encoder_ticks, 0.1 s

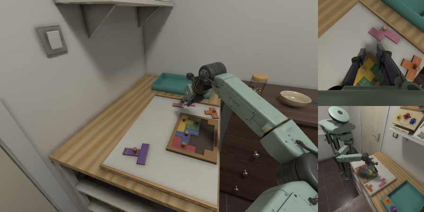R joints 61 95 -73 92 -88 71 6, 864 -83 898, 52 26 -82, 44 -90 0, 30. Torso joints 533. Base. Camera 245 6 1282, 83 5 -55, 6 -100 0
2747,3128,1217,3092,1051,2861,2114,30,533,0,0,2048

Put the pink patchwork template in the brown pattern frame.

2655,3140,1186,2960,1011,2832,2135,30,533,0,0,2048
